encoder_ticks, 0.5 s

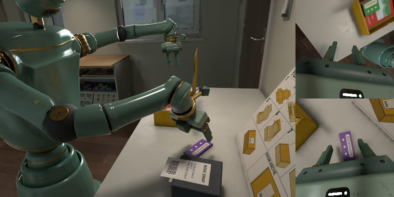R joints 81 15 -60 61 92 -81 2, 702 -47 68, 29 45 -85, 85 -53 0, 75. L joints 123 74 -105 79 140 -99 -5, 549 480 182, 18 -27 -95, -64 -76 10, 45. Torso joints 201. Base. Camera 716 -659 440, -26 89 -37, 96 26 -6
2975,2217,1368,2744,3100,1132,2068,75,3453,2884,853,2947,3640,924,1996,45,201,0,0,2048

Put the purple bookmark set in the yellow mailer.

2930,2188,1369,2676,3055,1205,1989,75,3453,2885,853,2948,3640,924,1997,45,201,0,0,2048
